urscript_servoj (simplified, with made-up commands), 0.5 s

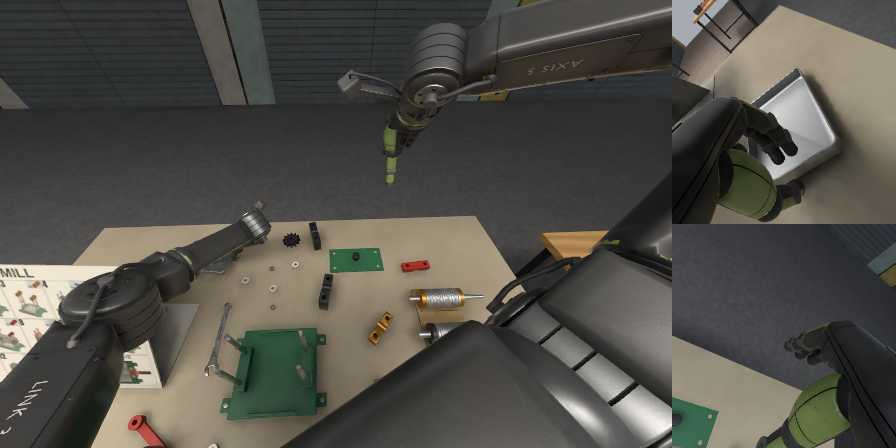R joints -6 132 18 125 -90 67 -93, 413 -337 1152, 0 0 -100, 82 -57 0, 96, tips 15 -12 123, 21 106 124, 4 106 125, -13 107 122, -28 104 102. L joints 73 -6 -106 44 -135 88 -62, 611 68 827, 9 14 -99, -55 -82 -17, 22, tips 15 -28 124, 24 -66 125, 6 -65 125, -10 -40 66, -21 -39 59. Torso joints 448. Base. Head -28 47. Camera 94 -40 1417, 60 -32 -73, -47 -88 0
right: servoj([-0.1053, 2.2970, 0.3055, 2.1883, -1.5645, 1.1640, -1.6220])
right: rq_move(0)
right: set_thumb([0.015, -0.012, 0.123])
right: set_index([0.021, 0.106, 0.124])
right: set_middle([0.004, 0.106, 0.125])
right: set_ring([-0.013, 0.107, 0.122])
right: set_little([-0.028, 0.104, 0.102])
left: servoj([1.2803, -0.1002, -1.8464, 0.7678, -2.3636, 1.5341, -1.0766])
left: rq_move(196)
left: set_thumb([0.015, -0.028, 0.124])
left: set_index([0.024, -0.066, 0.125])
left: set_middle([0.006, -0.065, 0.125])
left: set_ring([-0.010, -0.040, 0.066])
left: set_little([-0.021, -0.039, 0.059])
set_torso([0.448])
set_base([0.000, 0.000, 0.0000])
set_head([-0.4879, 0.8204])

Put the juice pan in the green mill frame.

left: servoj([1.2549, -0.1090, -1.8290, 0.7398, -2.3946, 1.5223, -1.0850])
left: rq_move(202)
left: set_thumb([0.015, -0.031, 0.124])
left: set_index([0.024, -0.064, 0.125])
left: set_middle([0.006, -0.063, 0.125])
left: set_ring([-0.010, -0.040, 0.067])
